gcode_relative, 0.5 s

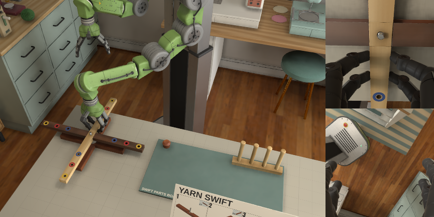R 336 -188 1065, 4 4 -100, 84 -54 2, 126, tips 18 -74 147, 18 74 147, -18 74 147, -18 -74 147. L 537 92 908, 1 0 -100, 49 -87 0, 23, tips 19 20 146, 18 -20 146, -18 -20 145, -18 20 145. Base. Camera 968 1012 1991, -47 -52 -71, -74 68 -1

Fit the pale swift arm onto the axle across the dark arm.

T2 G91 G1 X0.0 Y0.0 Z-0.6 A0.0 B0.0 C0.0 S26.3
T2 M100 (thumb) 0.1 25.7 11.4
T2 M100 (index) 0.0 -36.8 18.4
T2 M100 (middle) 0.0 -35.0 17.8
T2 M100 (ring) 0.0 36.8 19.4
